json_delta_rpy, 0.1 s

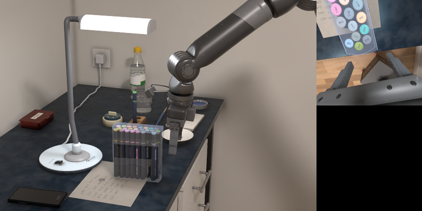R 517 -386 119, 6 -5 -100, -63 -78 0, 87. Camera 1180 729 710, -45 -82 -35, -88 47 1

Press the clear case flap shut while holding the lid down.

{"arm": {"position": {"x": -7.4, "y": 6.4, "z": 11.8}, "rotation": {"roll": -2.1, "pitch": -2.8, "yaw": 0.0}}}
